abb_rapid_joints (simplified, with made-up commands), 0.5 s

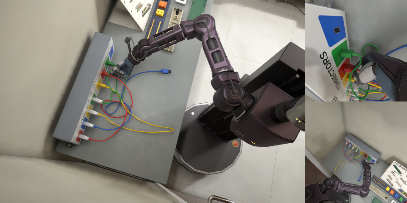R joints 92 136 -112 99 -65 22 -36, 204 -639 887, 92 -38 -2, -2 3 -100, 0, tips 14 38 99, 12 61 104, 5 36 60, -8 34 54, -18 33 49. Torso joints 590. Base. Camera 474 -284 1915, -26 -11 -96, -59 80 6
MoveAbsJ [91.8,136.0,-111.9,99.4,-64.9,21.7,-35.6], v10, fine, tool0;
g_MoveTo 0.0;
Set_thumb [13.5,38.0,98.5];
Set_index [11.9,61.0,104.4];
Set_middle [5.1,36.3,60.3];
Set_ring [-8.1,34.1,53.8];
Set_little [-18.2,33.1,48.9];
Set_torso [589.9];
Set_base [0.0,0.0,0.0];

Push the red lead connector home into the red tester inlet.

MoveAbsJ [88.5,147.0,-107.6,108.4,-63.8,23.3,-38.3], v150, fine, tool0;
g_MoveTo 34.9;
Set_thumb [12.3,0.9,104.4];
Set_index [12.8,61.0,105.6];
Set_middle [5.1,36.2,61.5];
Set_ring [-8.1,34.0,55.0];
Set_little [-18.1,33.1,49.6];
